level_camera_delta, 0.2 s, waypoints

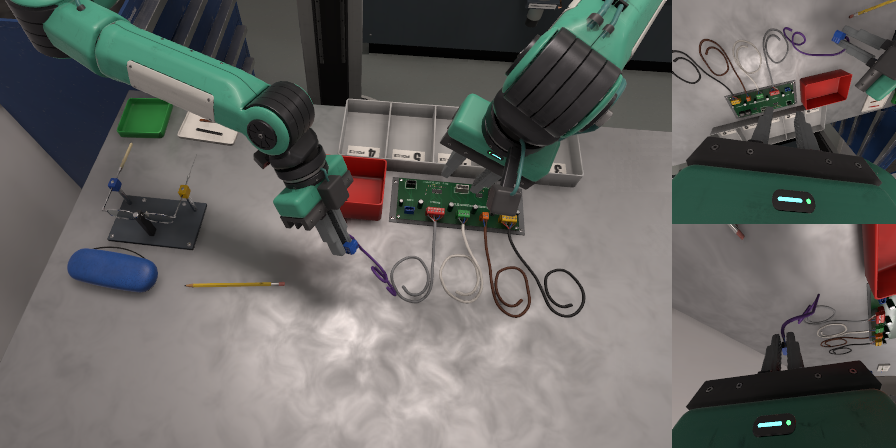R -16 608 300, 34 84 -42, 53 20 83, 9. L 149 497 341, -16 96 21, -87 -24 44, 32. Camera 744, -3 88 48, 100 4 0

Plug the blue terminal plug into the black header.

R507493503481476503491 L474502484503510506500
